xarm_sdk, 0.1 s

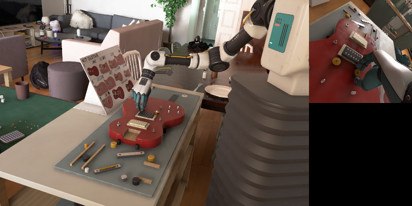R 404 -415 73, 1 -2 -100, 55 84 -1, 26, tips 15 26 124, 24 67 125, 6 67 125, -10 40 66, -21 40 59. Base. Camera 611 739 604, -20 -90 -40, -98 18 9
arm.set_servo_cartesian([404.3, -415.2, 73.0, -179.4, 0.9, 147.0])
arm.set_gripper_position(230)
arm.move_thumb(14.5, 26.4, 123.7)
arm.move_index(23.8, 67.4, 125.1)
arm.move_middle(5.9, 67.3, 125.1)
arm.move_ring(-9.6, 40.1, 65.8)
arm.move_little(-21.1, 39.6, 59.1)
base.move(0.0, 0.0, 0.0)

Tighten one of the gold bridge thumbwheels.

arm.set_servo_cartesian([405.5, -414.6, 70.1, -179.6, 0.1, 173.8])
arm.set_gripper_position(227)
arm.move_thumb(14.7, 26.9, 123.8)
arm.move_index(24.4, 66.9, 125.1)
arm.move_middle(5.8, 66.7, 125.1)
arm.move_ring(-9.7, 40.0, 65.8)
arm.move_little(-21.7, 39.7, 58.4)
